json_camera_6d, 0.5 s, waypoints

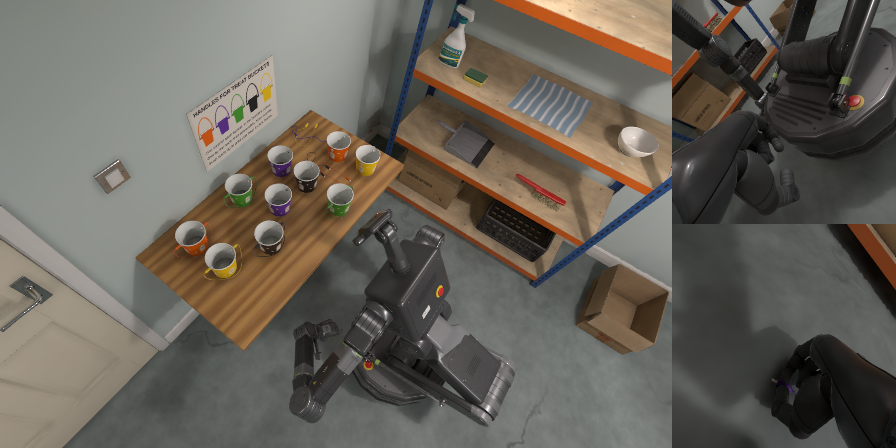R 354 386 2304, -11 61 78, 18 -76 62, 0, tips 18 35 106, 19 54 108, 6 44 65, -10 42 58, -22 41 53. L -22 509 1714, 1 49 87, -92 35 -18, 12, tips 17 -28 106, 17 -66 108, 7 -43 74, -10 -40 66, -21 -39 60. Base. Camera 2143, 7 -52 -85
{"right": {"position": [0.354, 0.386, 2.304], "rotation": [-0.978, -0.208, 0.025, 0.179, -0.764, 0.620], "gripper": 0.000, "thumb": [0.018, 0.035, 0.106], "index": [0.019, 0.054, 0.108], "middle": [0.006, 0.044, 0.065], "ring": [-0.010, 0.042, 0.058], "little": [-0.022, 0.041, 0.053]}, "left": {"position": [-0.022, 0.509, 1.714], "rotation": [0.393, 0.800, -0.453, -0.920, 0.348, -0.183], "gripper": 0.012, "thumb": [0.017, -0.028, 0.106], "index": [0.017, -0.066, 0.108], "middle": [0.007, -0.043, 0.074], "ring": [-0.010, -0.040, 0.066], "little": [-0.021, -0.039, 0.060]}, "base": [0.000, 0.000, 0.000]}

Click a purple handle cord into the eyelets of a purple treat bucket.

{"right": {"position": [0.361, 0.360, 2.273], "rotation": [-0.978, -0.209, 0.025, 0.179, -0.763, 0.621], "gripper": 0.000, "thumb": [0.020, 0.049, 0.098], "index": [0.022, 0.041, 0.099], "middle": [0.006, 0.045, 0.063], "ring": [-0.010, 0.043, 0.056], "little": [-0.022, 0.042, 0.051]}, "left": {"position": [-0.022, 0.509, 1.714], "rotation": [0.393, 0.800, -0.454, -0.920, 0.348, -0.184], "gripper": 0.011, "thumb": [0.017, -0.028, 0.106], "index": [0.017, -0.067, 0.108], "middle": [0.007, -0.044, 0.074], "ring": [-0.010, -0.040, 0.066], "little": [-0.021, -0.039, 0.060]}, "base": [0.000, 0.000, 0.000]}
